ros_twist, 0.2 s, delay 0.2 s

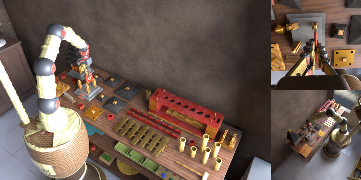R 609 104 222, 0 0 -100, -21 -98 0, 4. Base. Camera -657 -854 1422, 68 29 -67, 37 -93 -2

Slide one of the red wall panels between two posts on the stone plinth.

twist: {linear: {x: 0.001, y: -0.003, z: -0.023}, angular: {x: 0.00, y: 0.00, z: 0.00}}
gripper: {position: 0.000}
cmd_vel: {linear: {x: 0.000, y: 0.000}, angular: {z: 0.00}}
